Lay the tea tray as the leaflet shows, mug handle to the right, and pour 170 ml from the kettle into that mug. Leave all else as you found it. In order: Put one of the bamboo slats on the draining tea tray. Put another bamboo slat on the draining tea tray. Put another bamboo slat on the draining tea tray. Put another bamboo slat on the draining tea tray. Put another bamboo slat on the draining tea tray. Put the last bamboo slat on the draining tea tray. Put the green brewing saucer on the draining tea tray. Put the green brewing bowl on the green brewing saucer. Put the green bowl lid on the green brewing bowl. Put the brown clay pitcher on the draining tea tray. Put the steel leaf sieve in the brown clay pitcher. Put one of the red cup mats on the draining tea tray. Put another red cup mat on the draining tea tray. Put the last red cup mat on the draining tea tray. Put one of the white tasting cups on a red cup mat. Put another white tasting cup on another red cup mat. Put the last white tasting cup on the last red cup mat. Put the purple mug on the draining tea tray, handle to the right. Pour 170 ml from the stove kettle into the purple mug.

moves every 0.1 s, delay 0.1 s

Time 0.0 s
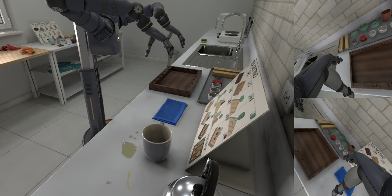C529 R513561472500600500600500499096t515488623i521606624m504606625r487607622l472604602e412500449 L542568555500600500400500501096t515512623i521394624m504394625r487393622l472396602e515516636

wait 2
Li501500500r500511501l500502501
Li502500500m501500500r500542494l502524507
Li502500500m502500500r502563467l506554496
Lr503551448l507561468
Ll505539455
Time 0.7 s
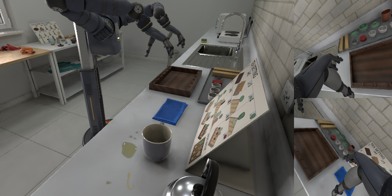C529 R513561472500600500600500499096t515488623i521606624m504606625r487607622l472604602e412500449 L542568555500600500400500501096t515512623i523395624m505394625r488437613l474423609e515516636

Ll501511465
Ll500500486
Lr500499495l501500495
Ll501499496 B502500496
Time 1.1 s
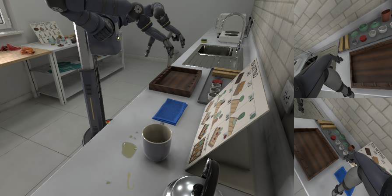C529 R513561472500600500600500499096t515488623i521606624m504606625r487607622l472604602e412500449 L542568555500600500400500501096t515512623i523394624m506394625r490461571l478462563e515516636

Lr500500498l501500498 B507500485
Lr500500499l500500499 B514500470
R501501498 Ll500500499 B520499456
L502501497 B525499445
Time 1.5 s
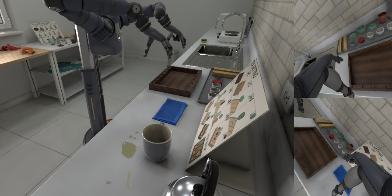C529 R511560468500600500600500495096t515488623i521606624m504606625r487607622l472604602e410500449 L544568550500600500400500505096t515512623i523394624m506394625r490460567l479462560e520516632

R500501498 B530498437
B533498431
B533498428
B533498429
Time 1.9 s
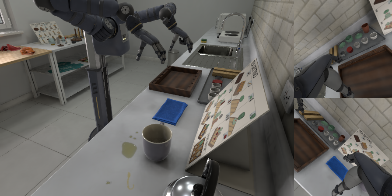C529 R502561450500600500597500476096t515488623i521606624m504606625r487607622l472604602e399500452 L549568524500600500403500524096t515512623i523394624m506394625r490460566l479461559e541516610

L499500500 B532498431
B529498438
B524498448
B519499461
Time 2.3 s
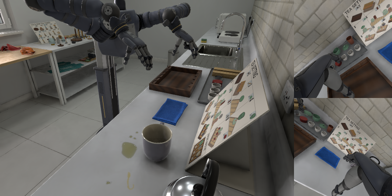C529 R488561434500600500590500456096t515488623i521606624m504606625r487607622l472604602e387500457 L550568496500600500410500543096t515512623i523394624m506394625r490460566l479461559e559516582

B512499475
R501498502 L500499503 B506499488
L501499503 B501499490
R500499502 B500499480
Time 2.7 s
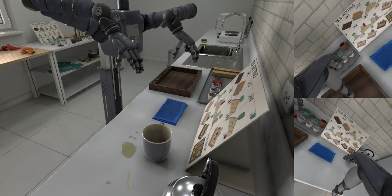C529 R481561428500600500586500449096t515488623i521606624m504606625r487607622l472604602e383500459 L548568484500600500414500551096t515512623i523394624m506394625r490460566l479461559e565516569

R499500501 B500499463
R498501499 L497500499 B501499448
R497501498 L497500498 B501499438
B501499433
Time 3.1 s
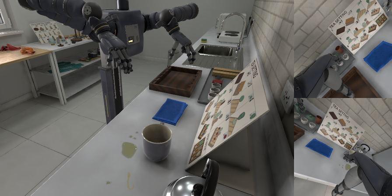C529 R468560426500600500580500441096t515488623i521606624m504606625r487607622l472604602e373500466 L540568476500600500419500559096t515512623i523394624m506394625r490460566l479461559e565517558

B500499432
L500499501 B500499435
B500499442
B500499453
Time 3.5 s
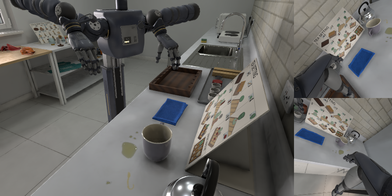C529 R438561425500600500567500425096t515488623i521606624m504606625r487607622l472604602e354500484 L519568459500600500433500574096t515512623i523394624m506394625r490460566l479461559e561516535

B500499468
R502500500 L502500501 B500499485
R503499500 L503500502
L503500501
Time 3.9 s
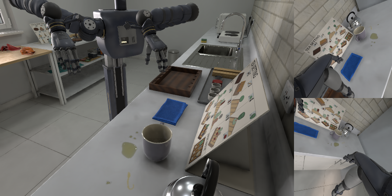C529 R424561427500600500558500419096t515488623i521606624m504606625r487607622l472604602e346500495 L508568452500600500441500581096t515512623i523394624m506394625r490460566l479461559e557516523

hold
hold
L499500500
hold
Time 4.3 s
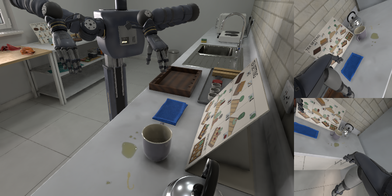C529 R425560427500600500559500419096t515488623i521606624m504606625r487607622l472604602e347500494 L509568453500600500441500581096t515512623i523394624m506394625r490460566l479461559e558516524

R501500501
hold
hold
B500500500
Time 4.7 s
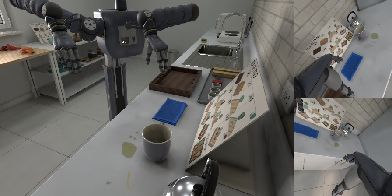C529 R425561427500600500559500419096t515488623i521606624m504606625r487607622l472604602e347500494 L509568453500600500441500581096t515512623i523394624m506394625r490460566l479461559e558516524

hold
L498502501501500502500
L496504503502501505500
L494506504502501508500e505504503
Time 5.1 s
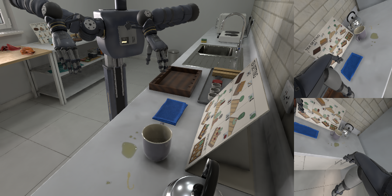C529 R425561427500600500559500419096t515488623i521606624m504606625r487607622l472604602e347500494 L508568453499600501441499581096t515512623i523394624m506394625r490460566l479461559e558517524

L491508506503501511500e507506504
L487509507504502514500e509508505
L484510509505502517500e510509506
L481509510505501520500e511511507
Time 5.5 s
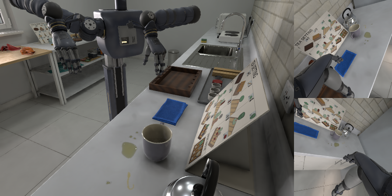C529 R425560427500600500559500419096t515488623i521606624m504606625r487607622l472604602e347500494 L503572455483598505444486582096t515512623i523394624m506394625r490460566l479461559e561520525

L479506511505500524500e513513509
L477502512506500527500e514515510
L476498513506499530500e516519512
L475493513506497532500e515518513
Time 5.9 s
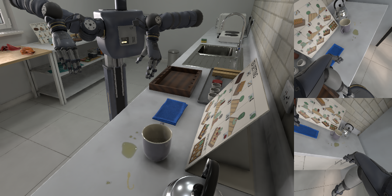C529 R425561427500600500559500419096t515488623i521606624m504606625r487607622l472604602e347500494 L493574460451586513454462580096t515512623i523394624m506394625r490460566l479461559e566525529

L477485511507495535500e516520515
L481478508507493538500e517523518
L487471504506490540500e517524521
L495465500507487541500e517524523
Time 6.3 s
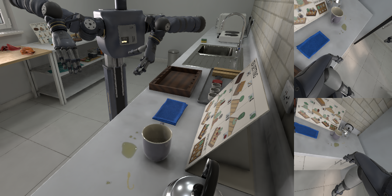C529 R425560427500600500559500419096t515488623i521606624m504606625r487607622l472604602e347500494 L481567465414548514476436573096t515512623i523394624m506394625r490460566l479461559e573534535

L506460494508485543500e516524525
L519459489508481543500e515525527
L534461484509477543500e514524529
L549467480511475544500e513523531
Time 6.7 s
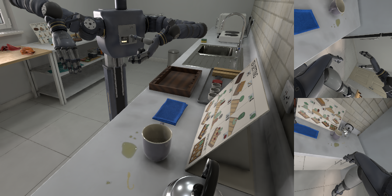C529 R425561427500600500559500419096t515488623i521606624m504606625r487607622l472604602e347500494 L483548462401487492505423564096t515512623i523394624m506394625r490460566l479461559e579544546

L565475478512472544500e511523533
L578488479514469542500e510523536
L590503482516466540500
L598518489519465539500
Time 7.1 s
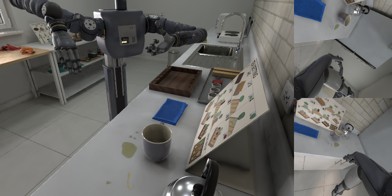C529 R425560427500600500559500419096t515488623i521606624m504606625r487607622l472604602e347500494 L511535451440438450530424558096t515512623i523394624m506394625r490460566l479461559e584553560

L601533499520464537500e505515539
L600546510522464534500e504512540
L597556522524465532500e503505538
L590559534524466530500e502501537
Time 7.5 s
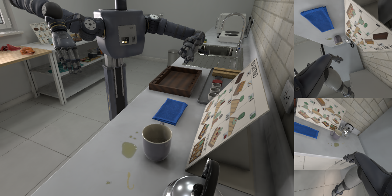C529 R425561427500600500559500419096t515488623i521606624m504606625r487607622l472604602e347500494 L557548450512444418541428556096t515512623i523394624m506394625r490460566l479461559e586559577

L581559544523468529500e501498537
L572555551522470529500e500495534
L562550556520472528500e499492531
L552543558518474527500e499489529
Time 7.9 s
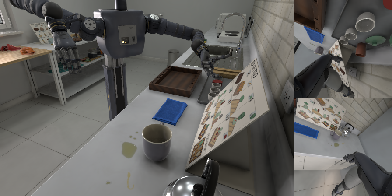C529 R425561427500600500559500419096t515488623i521606624m504606625r487607622l472604602e347500494 L596575469567491426548429552096t515512623i523394624m506394625r490460566l479461559e587558593

L543535557515476527500e498488527
L534526555512477527500
L526521553509478527500
L519515550507480526500
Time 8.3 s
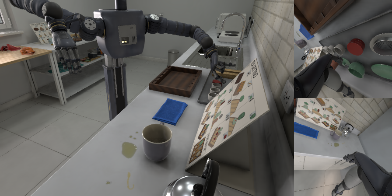C529 R425560427500600500559500419096t515488623i521606624m504606625r487607622l472604602e347500494 L615593495583536458555439556096t515512623i523394624m506394625r490460566l479461559e585553605

L514509546505481525500
L510504541503481525500
L505501538502483524500
L501498535501484523500
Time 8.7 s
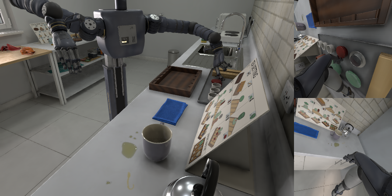C529 R425561427500600500559500419096t515488623i521606624m504606625r487607622l472604602e347500494 L621599517571569485557456569096t515512623i523394624m506394625r490460566l479461559e583547615

L499496533501485522500
L496494530500487520500
L494492527500489519500
L492490525500490518500
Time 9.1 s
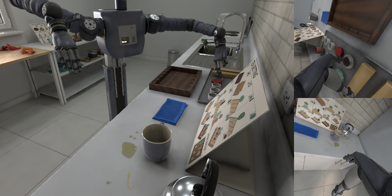C529 R425561427500600500559500419096t515488623i521606624m504606625r487607622l472604602e347500494 L620598532547588498552474581096t515512623i523394624m506394625r490460566l479461559e580543622

L491489523500492517500
L491489520500493516500
L492488517499494514500
L492488515499495512500
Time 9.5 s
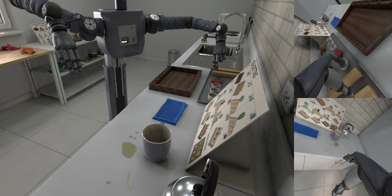C529 R425561427500600500559500419096t515488623i521606624m504606625r487607622l472604602e347500494 L615594542522597502546488588096t515512623i523394624m506394625r490460566l479461559e577539628

L493489513499496511500
L493491510499497509500
L495492508500498507500
L496494506500499505500
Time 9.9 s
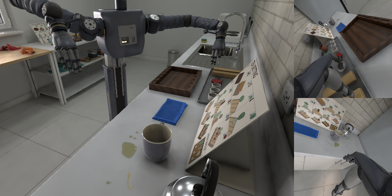C529 R425561427500600500559500419096t515488623i521606624m504606625r487607622l472604602e347500494 L611589548506600500541497591096t515512623i523394624m506394625r490460566l479461559e575537632

L497495504499499504500
hold
hold
L500500500
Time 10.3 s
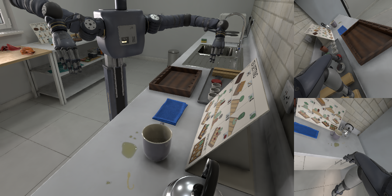C529 R425561427500600500559500419096t515488623i521606624m504606625r487607622l472604602e347500494 L609587550500600500540500592096t515512623i523394624m506394625r490460566l479461559e574536633

hold
hold
L506502501t500495501i500508501m500505500
L513505502t500488501i500515501m500512500
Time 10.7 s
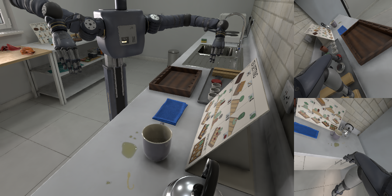C529 R425561427500600500559500419096t515488623i521606624m504606625r487607622l472604602e347500494 L609587550500600500540500592096t515512623i523394624m506394625r490460566l479461559e574536633

L524511502t500488501i501514501m500512500
L535516503t500487500i501511500m500512500
L545520504t500488500i500511500m500512500
L550522505t500489500i500504500m500512500
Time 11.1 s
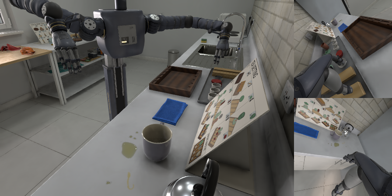C529 R425560427500600500559500419096t515488623i521606624m504606625r487607622l472604602e347500494 L619591551500600500540500592075t515499624i524411626m506407625r490460566l479461559e578539628

L547520505t500494500i500504500m500505500
L540517504t500499500i500501500
L528512503t500492499i500506499m500503499r500500499l500500499
L517507502501500499500t500499500i500501500m500502500r499500500l500499500
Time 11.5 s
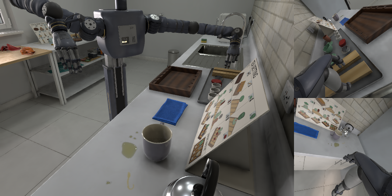C529 R425560427500600500559500419096t515488623i521606624m504606625r487607622l472604602e347500494 L639600553499600499540501592057t515489624i524417626m506417625r490460566l479461559e584548612

L508502501t500491500i500504500m500505500r500500499l500500499
L502500500t500503500i500498500m501500500r500500501l500500501
Li500499500
Lm500498500
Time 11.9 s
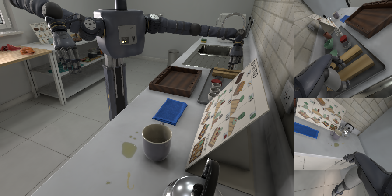C529 R425561427500600500559500419096t515488623i521606624m504606625r487607622l472604602e347500494 L644602554500600500540500592048t515483624i524421625m506420625r490460566l479461559e586550606

L500501499t500502500
L499505495
L498510492t500495500i500504500m500504500
L498513493t500487500i500512500m500512500
